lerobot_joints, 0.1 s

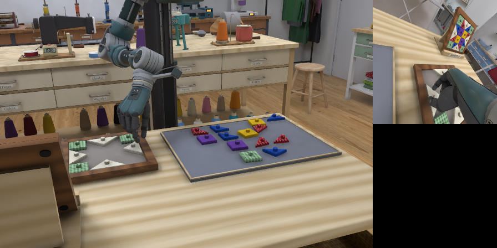R joints -21 20 27 106 -4 -73 59, 313 -500 59, 2 1 -100, 28 -96 0, 8, tips 15 30 125, 16 63 126, 6 43 71, -10 41 63, -21 39 57. Torso joints 826. Base. Camera 1032 -1111 458, -62 70 -36, 75 66 -2
{"j1.pos": -21.1, "j2.pos": 20.5, "j3.pos": 27.2, "j4.pos": 106.3, "j5.pos": -3.5, "j6.pos": -72.9, "j7.pos": 59.2, "grip.pos": 9, "thumb_x.pos": 15.1, "thumb_y.pos": 30.0, "thumb_z.pos": 124.5, "index_x.pos": 15.6, "index_y.pos": 63.3, "index_z.pos": 125.7, "middle_x.pos": 6.0, "middle_y.pos": 43.2, "middle_z.pos": 70.8, "ring_x.pos": -10.2, "ring_y.pos": 41.3, "ring_z.pos": 62.6, "little_x.pos": -21.3, "little_y.pos": 39.3, "little_z.pos": 57.1, "t1.pos": 826.3, "forward.pos": 0.0, "left.pos": 0.0, "turn_left.pos": 0.0}

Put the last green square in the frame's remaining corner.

{"j1.pos": -16.6, "j2.pos": 22.5, "j3.pos": 20.8, "j4.pos": 105.2, "j5.pos": -3.0, "j6.pos": -72.1, "j7.pos": 55.4, "grip.pos": 8, "thumb_x.pos": 14.8, "thumb_y.pos": 30.3, "thumb_z.pos": 124.6, "index_x.pos": 14.9, "index_y.pos": 62.4, "index_z.pos": 125.6, "middle_x.pos": 6.1, "middle_y.pos": 43.2, "middle_z.pos": 72.6, "ring_x.pos": -10.3, "ring_y.pos": 41.2, "ring_z.pos": 64.6, "little_x.pos": -21.3, "little_y.pos": 39.3, "little_z.pos": 58.7, "t1.pos": 826.6, "forward.pos": 0.0, "left.pos": 0.1, "turn_left.pos": 0.0}
